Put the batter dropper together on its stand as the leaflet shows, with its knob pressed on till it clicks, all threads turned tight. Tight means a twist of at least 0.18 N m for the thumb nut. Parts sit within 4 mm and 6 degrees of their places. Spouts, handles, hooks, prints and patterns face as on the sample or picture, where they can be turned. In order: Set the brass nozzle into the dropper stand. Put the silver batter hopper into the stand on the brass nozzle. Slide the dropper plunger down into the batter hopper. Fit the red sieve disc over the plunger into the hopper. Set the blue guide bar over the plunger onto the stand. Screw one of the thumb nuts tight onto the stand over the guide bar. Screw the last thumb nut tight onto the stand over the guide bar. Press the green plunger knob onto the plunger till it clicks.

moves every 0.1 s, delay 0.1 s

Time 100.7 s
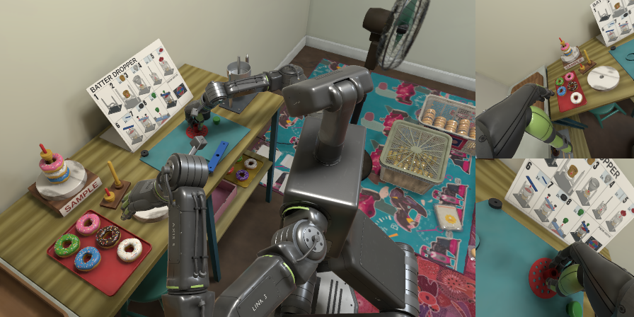C547 R456736512500600499417500556017t515529625i522562626m503561625r488555622l473556610e550692528 L453667364500600500596500471096t515512623i521394624m504394625r487393622l472396602e487656289

R501477501
R504464503t502510498
R507456507500499500500i500492498
R512453513
R516454519500499500500
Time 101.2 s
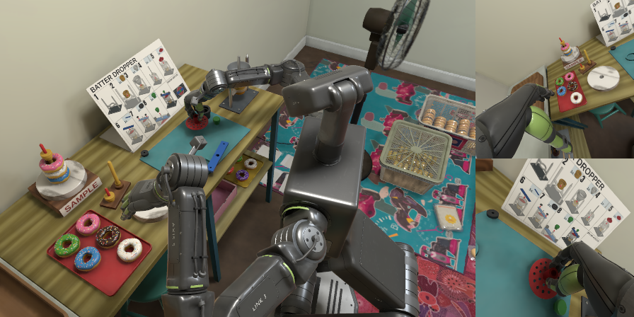C547 R458722514500600500417500556016t515530625i521562626m504560625r488554622l473556610e551687529 L453667364500600500596500471096t515512623i521394624m504394625r487393622l472396602e487656289

R519457524499498500500t501510497i499492497
R522460527t501511497m500497499
R524463529500499500500
R525466531i499491497
R526469533500499500500
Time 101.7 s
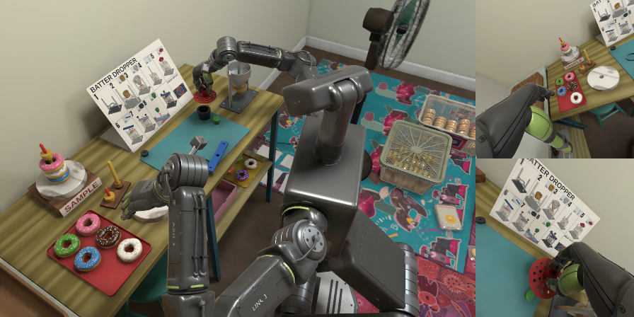C547 R468700527500600499416500554016t515530625i521562626m504560625r488554622l473556610e560680531 L453667364500600500596500471096t515512623i521394624m504394625r487393622l472396602e487656289

R528471534500498500500
R529474535t501512497
R530476536500499499500
R530478537
R530482538500499500500i499490497
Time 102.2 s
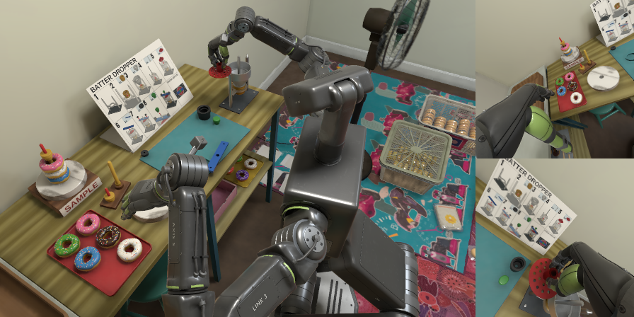C547 R483685545500600499414501552016t515530625i521562626m504560625r488554622l473556610e570676532 L453667364500600500596500471096t515512623i521394624m504394625r487393622l472396602e487656289

R530486537
R529490534501499500500
R522498526
R515504518
R508505508500500500500
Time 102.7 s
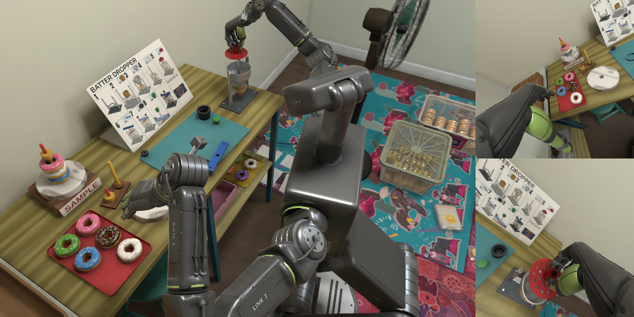C547 R497678564500600499413501550016t515530625i521562626m504560625r488554622l473556610e577675531 L453667364500600500596500471096t515512623i521394624m504394625r487393622l472396602e487656289

hold
hold
hold
hold
hold
